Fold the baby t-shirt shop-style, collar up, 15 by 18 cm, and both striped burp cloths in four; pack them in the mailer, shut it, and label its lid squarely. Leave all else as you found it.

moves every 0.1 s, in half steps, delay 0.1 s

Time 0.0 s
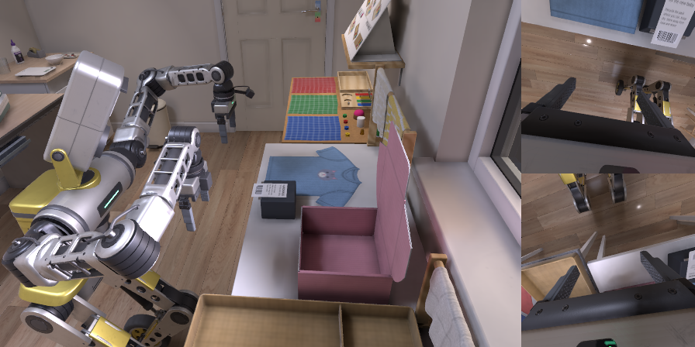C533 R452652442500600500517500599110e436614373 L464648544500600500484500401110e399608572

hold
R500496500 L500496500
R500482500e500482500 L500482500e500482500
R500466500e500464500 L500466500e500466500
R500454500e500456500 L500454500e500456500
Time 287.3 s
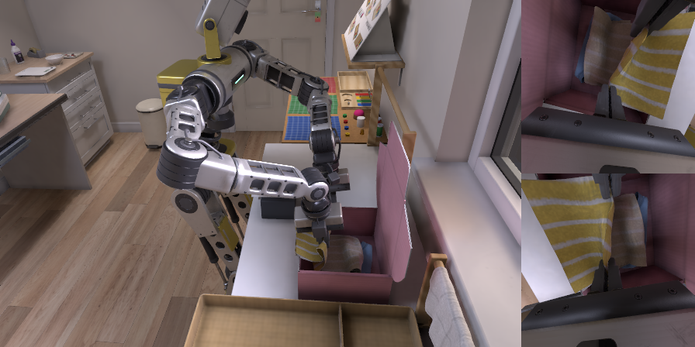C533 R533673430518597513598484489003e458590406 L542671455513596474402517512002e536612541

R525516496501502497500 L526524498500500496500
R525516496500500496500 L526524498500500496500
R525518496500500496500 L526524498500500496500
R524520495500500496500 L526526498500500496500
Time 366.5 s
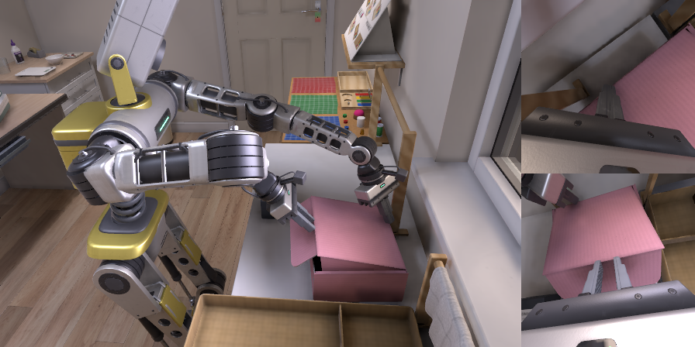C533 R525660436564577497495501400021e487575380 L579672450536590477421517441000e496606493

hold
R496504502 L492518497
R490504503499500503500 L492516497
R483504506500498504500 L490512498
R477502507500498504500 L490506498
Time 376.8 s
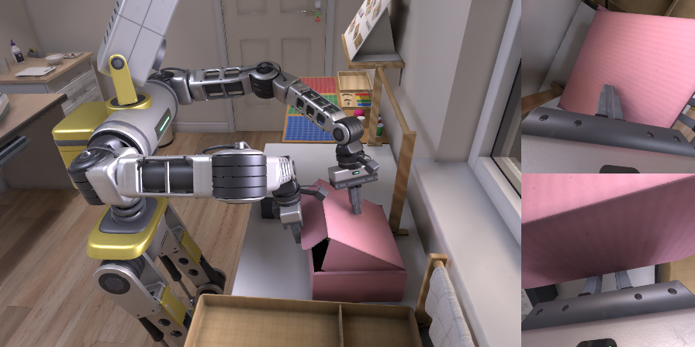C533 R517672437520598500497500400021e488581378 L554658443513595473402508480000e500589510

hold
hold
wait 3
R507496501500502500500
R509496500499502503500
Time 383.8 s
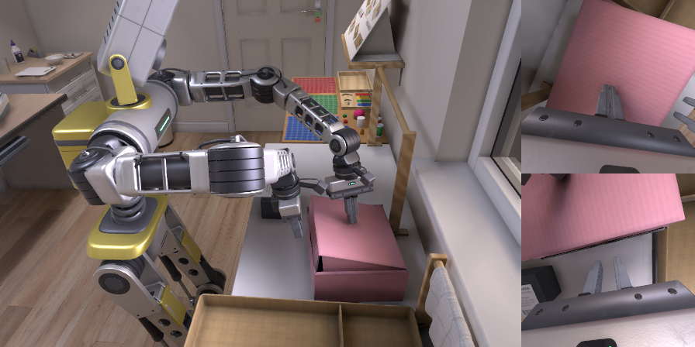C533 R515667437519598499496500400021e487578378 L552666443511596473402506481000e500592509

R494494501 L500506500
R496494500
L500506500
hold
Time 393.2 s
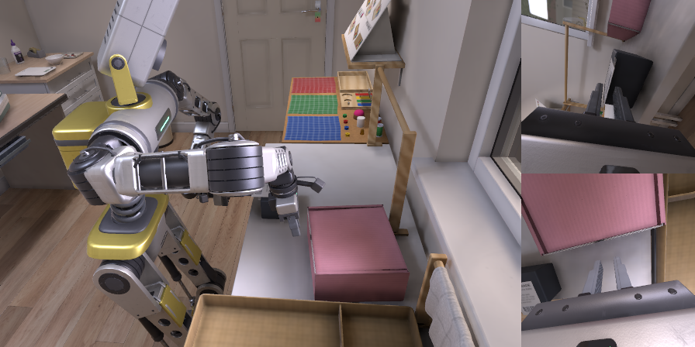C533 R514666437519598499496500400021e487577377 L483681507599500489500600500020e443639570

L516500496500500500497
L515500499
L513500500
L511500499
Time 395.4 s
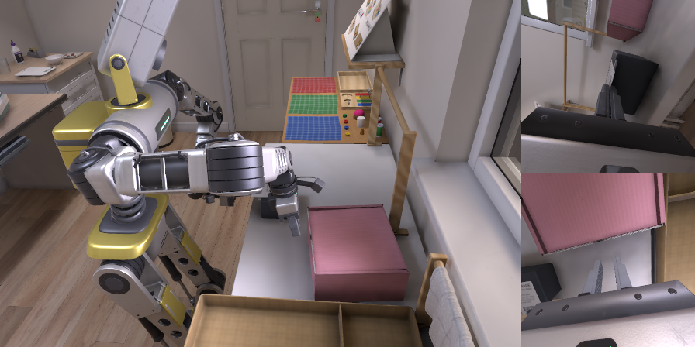C533 R514666437519598499496500400021e487577377 L488681507599500489500600500000e445638570

L500490500
L500490500
L500490500
L500490500
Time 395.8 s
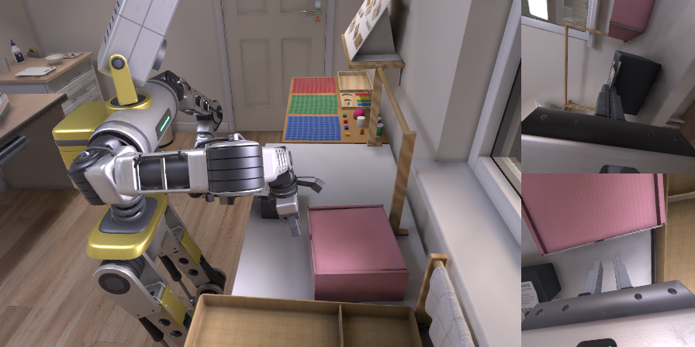C533 R514666437519598499496500400021e487577377 L488680507599500489500600500000e445637570

L498488501
L498488501
L500488500
L502488499
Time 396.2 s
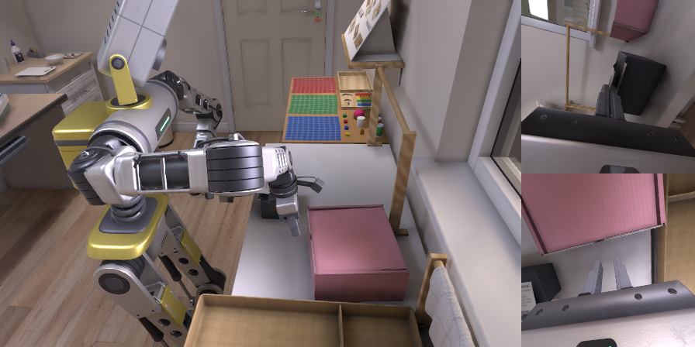C533 R514666437519598499496500400021e487577377 L488677507599500489500600500000e445636572

L500488500
L500490500
L500490500
L503488501e508492503
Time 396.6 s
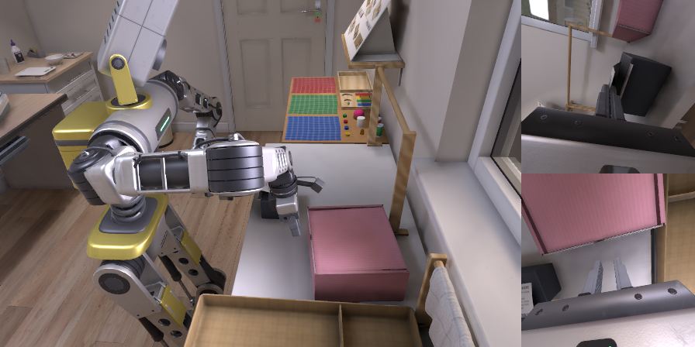C533 R514666437519598499496500400021e487577377 L488674507599500489500600500000e444635572

L502488499
L502490499
L503490501
L504488500
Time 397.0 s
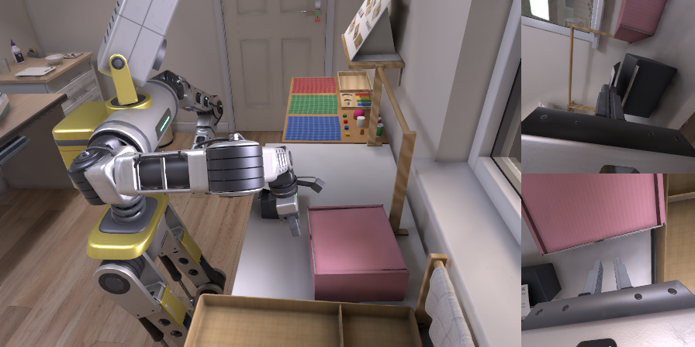C533 R514666437519598499496500400021e487577377 L488672507599500489500600500000e445634573

L504490498
L503490501
L503492501
L502494499
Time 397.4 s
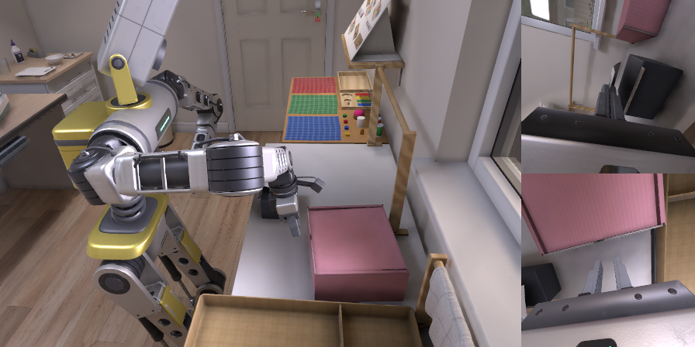C533 R514666437519598499496500400021e487577377 L489669507599500489500600500000e445632574

L502494499
hold
hold
hold
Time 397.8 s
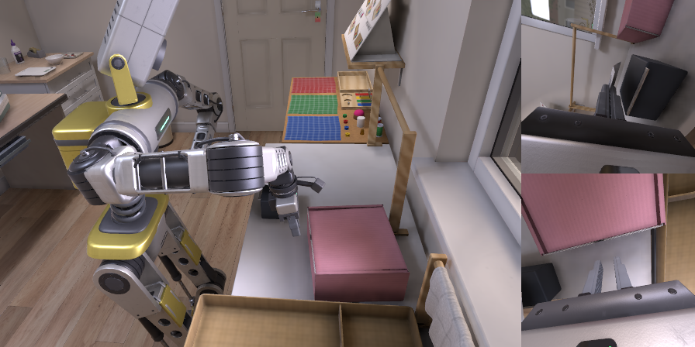C533 R514666437519598499496500400021e487577377 L489669507599500489500600500000e445632574

R502492495500500500497 L504494498
R505484488 L508484494501500502500
R511474481 L513474489
R516466474500500500497 L517468485499500503500
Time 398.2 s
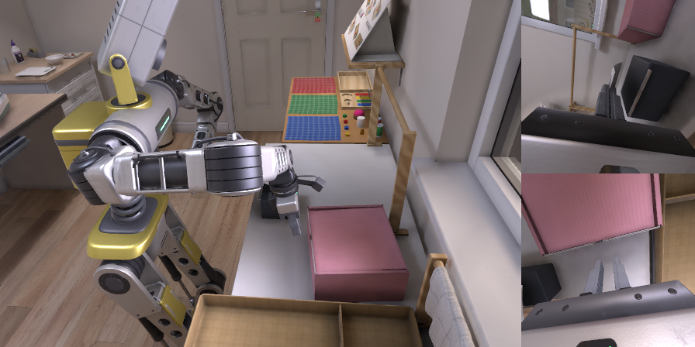C533 R515664436519598499496500400018e486576376 L490667506599501489499600500000e446631574

R522464469 L522466482500500504500
R527468469 L525468479500498504500
R535478471501492497500 L527474473
R545486473502484495497 L528480470499500503500
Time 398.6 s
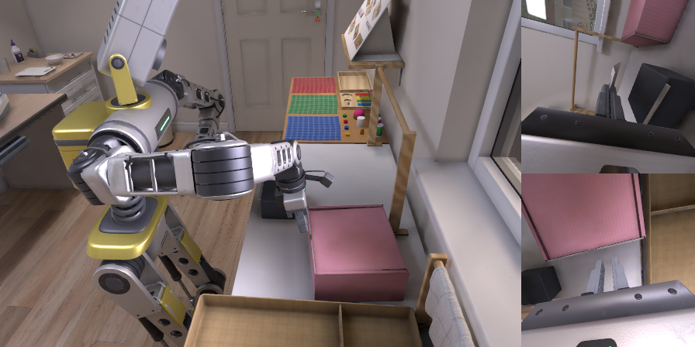C533 R520656429520598499497500400015e482573369 L496659501599504490496600500000e449631573

R554490473502482495500 L530486467500500504500
R558492473502480495497 L531488464
R563494473501480493500 L532488462501498502500e537520466
R565494474501480493500 L533490459501498502500
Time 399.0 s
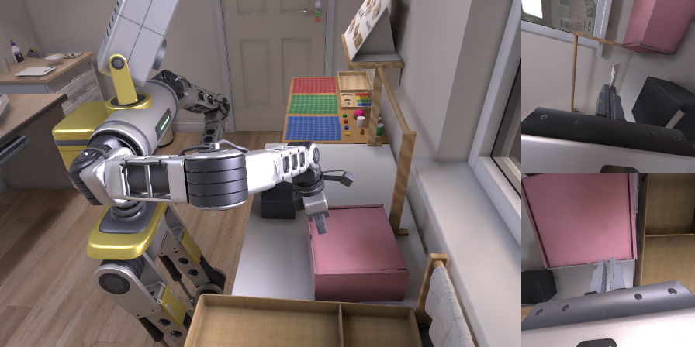C533 R532654423523597504511501401008e481575365 L502656494599506490494600500000e455635568

R564496477501478493500 L534492456500498504500
R560496481501478493497 L534494456
R551496486501478493500 L534494456501498502500
R542498490501480493506 L532496457501498502500
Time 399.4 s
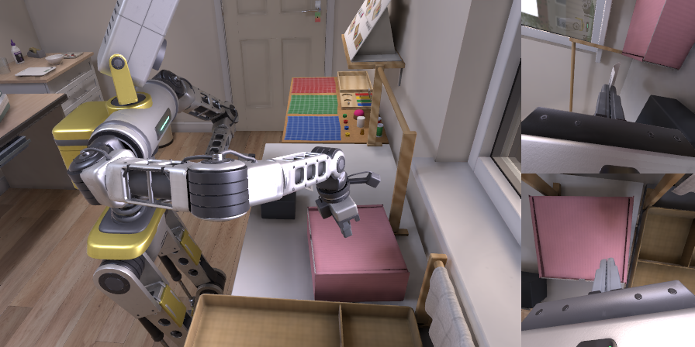C533 R545653419527596508525501403001e482578365 L509654485599508491492600500000e461639561

R533500495502482495500 L531498455499500503500
R526500498502486495500 L533500454499500503500
R521502501502488495500 L532500453e532510453
R518502504504488494500 L530500453502500504500
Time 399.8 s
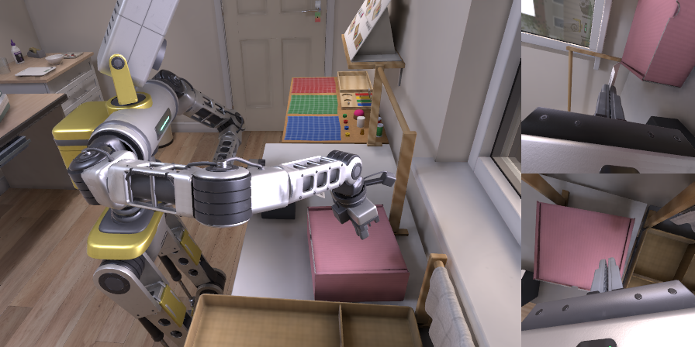C533 R552653417530595513538501408003e483581366 L516654475599509492491600500000e466643551

R518504504504488494500 L531500451
R516504505502488495497 L531500451499498503500
R515504508502488495500 L531500451499498503500
R513506509502488495500 L531500451
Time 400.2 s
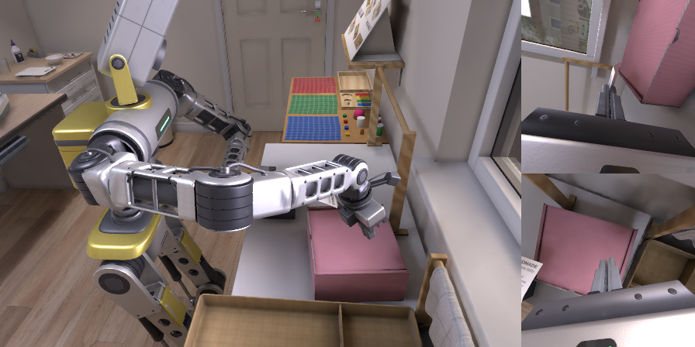C533 R557653418532593518548500412000e483585366 L524654463599511494489599501000e473645537

R512508510503488496500 L531500451501500502500
R512506510504488496500 L532500453500500504500
R512506510504488494500 L533500454e521494452
R510508511502490495500 L534502456499498503500e519492453
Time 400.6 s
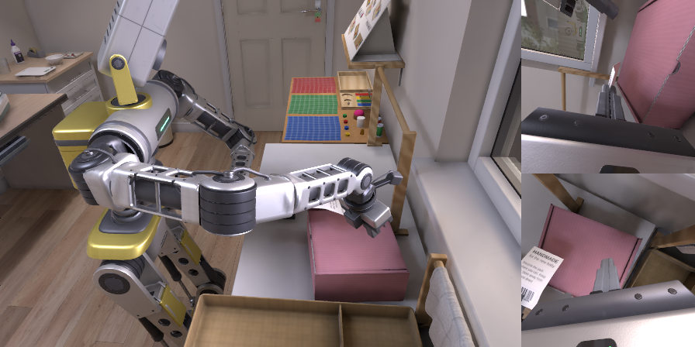C533 R559655420533591523555501416000e484587367 L531654454599513494487599501000e476646529

R509510513501490497500 L536510460500498504500
R509512513500490500500 L537516461
R506514513500492500500 L532520466502500504500
R505512511500494500500 L528520470500498504500
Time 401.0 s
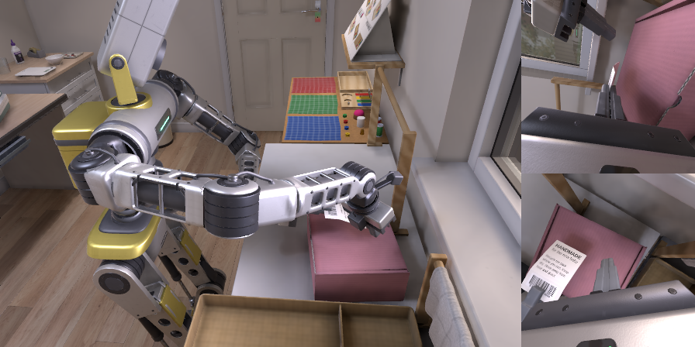C533 R561657423534591526562500421000e485590369 L539656444599515495485599500000e479645519

R503508510500494500500 L521516479
R504506507500496500500 L515512486
L508506494
hold
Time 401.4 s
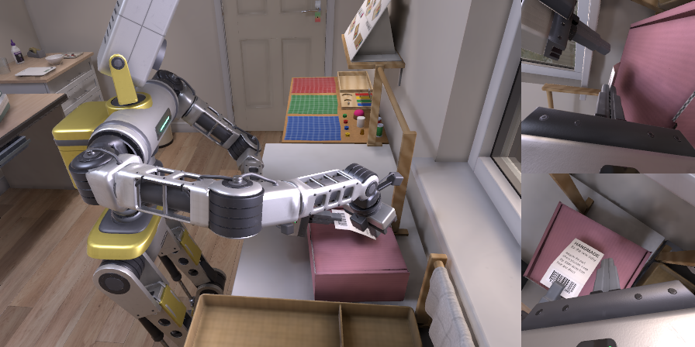C533 R562659425532590528565500424000e486591371 L544659439598517497483598500000e479645513

hold
hold
R500500500 L500502500
R499502503 L500504500
R500504504 L500508500
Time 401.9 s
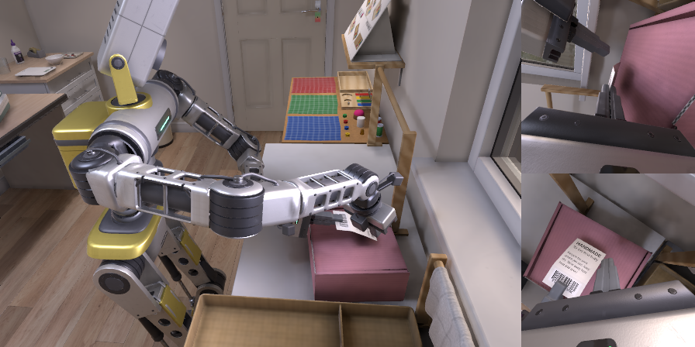C533 R562659425532590528565500424000e486592371 L544660439598517496483598500000e479645512

R499504507 L500510500
R499504507 L500510500
R499506507 L500510500
R501506506498498501500 L500510500
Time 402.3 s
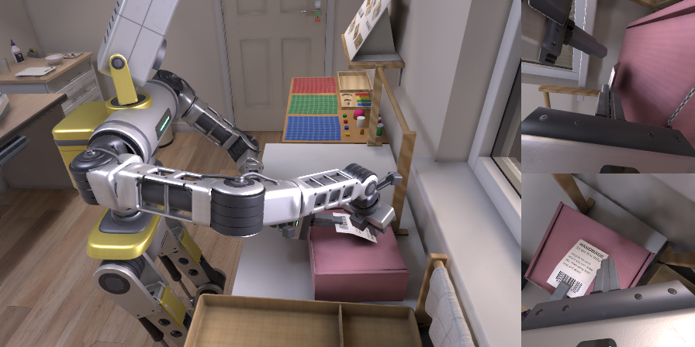C533 R562660427532590528565500424000e487592372 L544662439598517496483598500000e479645512

R501506506 L500512500
R499506507 L500512500
R499506507 L500510500
R499506507 L497510499
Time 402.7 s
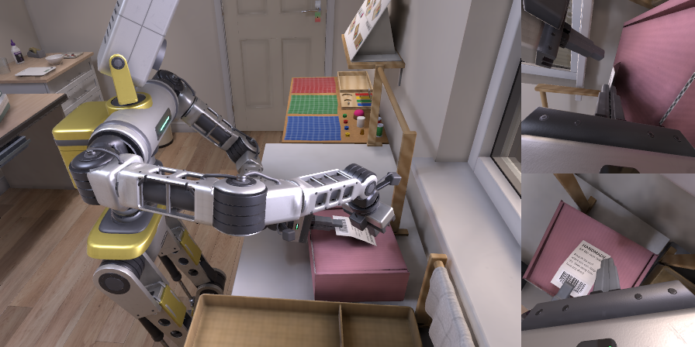C533 R562661428532591527565500424000e487592373 L544664439598517496483598500000e478646512

R499506507 L497512499
R501506506 L498512501
R501506506 L496510502
R501506506 L496510500
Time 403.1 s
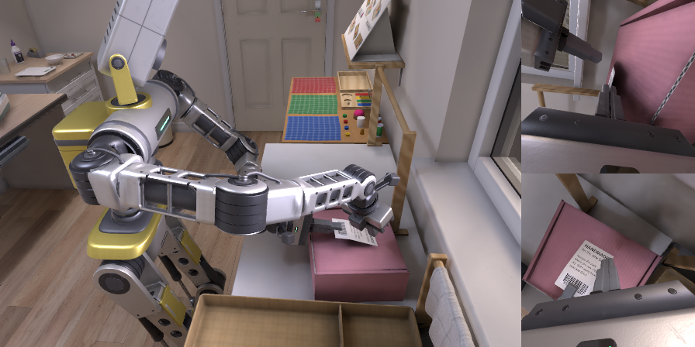C533 R562663430532591527565500424000e488593374 L543667439598517496483598500000e477647511

R501506506 L496510500
R501504506 L496508500
R500504504 L498506501
L498504501
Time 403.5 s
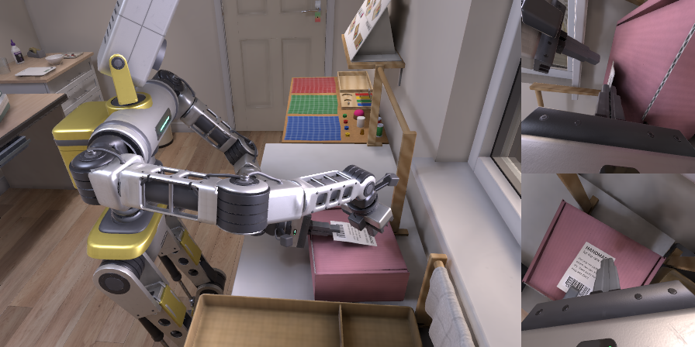C533 R562664431532591527565500424000e488594376 L542669439598517496483598500000e477647511

hold
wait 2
R501500502
R500500504
R501502506
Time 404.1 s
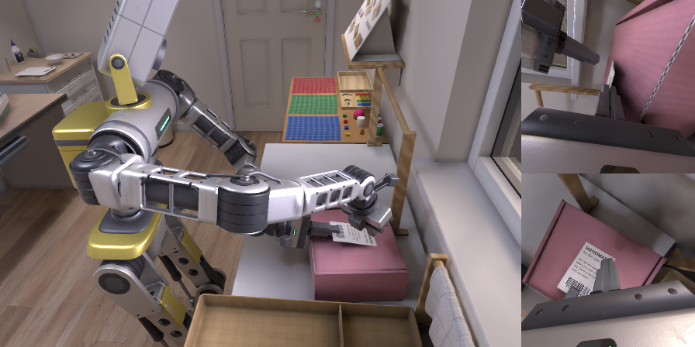C533 R562664431532591527565500424000e489594376 L542669439598517496483598500000e476648511

R502502508
R502502508
R501504511
R501504511502502499500e504494509
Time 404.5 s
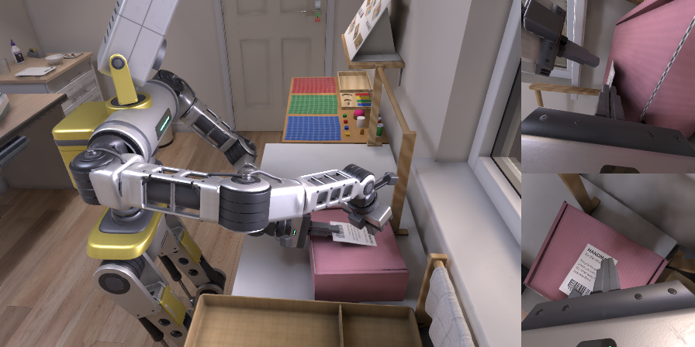C533 R563664433532591527565500424000e489595378 L542669439598517496483598500000e476648511

R501504511e505496511
R503504510500500500500
R502506508
R500506509
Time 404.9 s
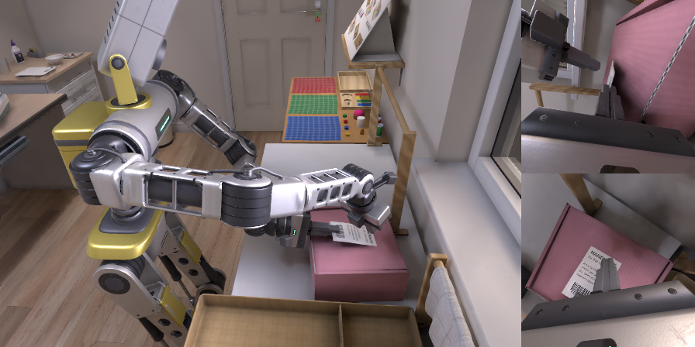C533 R563666435532591527565500424000e490594380 L542669439598517496483598500000e476648511

R501506511
R503506510
R502508508
R501508506
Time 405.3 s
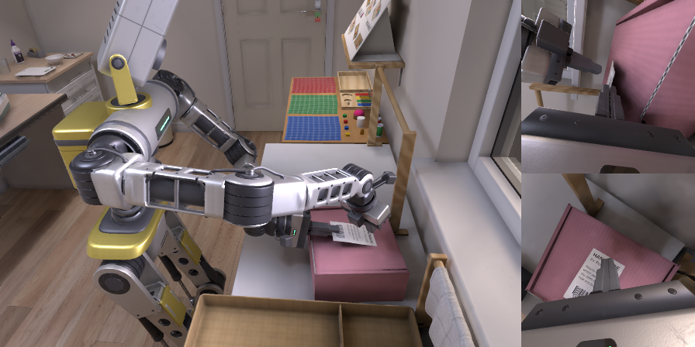C533 R563667437532591527565500424000e490595382 L542669439598517496483598500000e476648511

R499508507
R500508509
R501508506
R500510504
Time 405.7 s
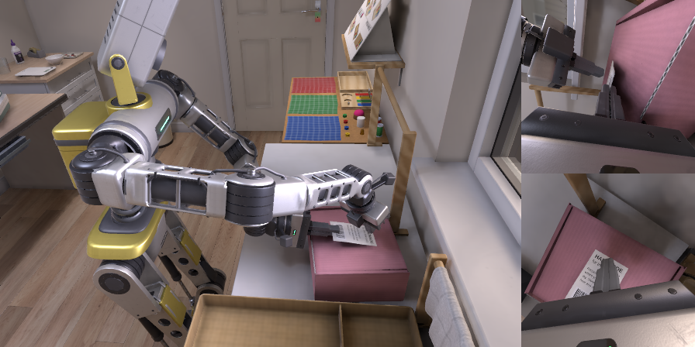C533 R563669439532591527565500424000e491596383 L542669439598517496483598500000e476648511

R500510504
R500510504
R499510503
R500510500
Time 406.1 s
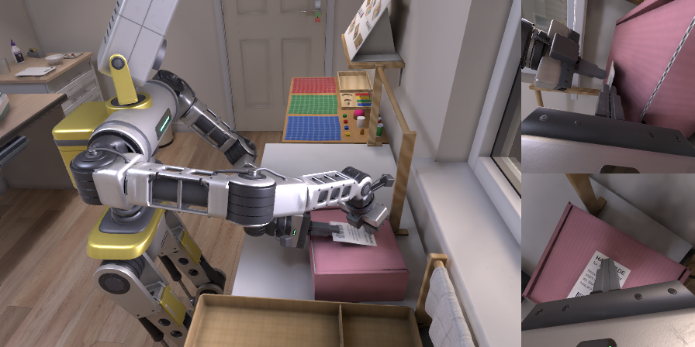C533 R563671440532591527565500424000e491598384 L542669439598517496483598500000e476648511

R500510500
R501508502
R500506500
R500504500
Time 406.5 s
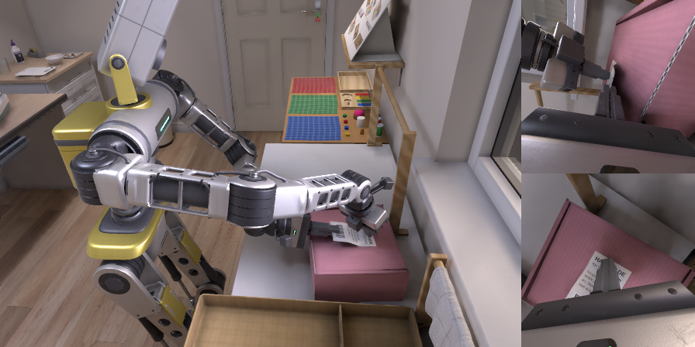C533 R563673440532591527565500424000e491599385 L542669439598517496483598500000e476648511

hold
hold
hold
hold
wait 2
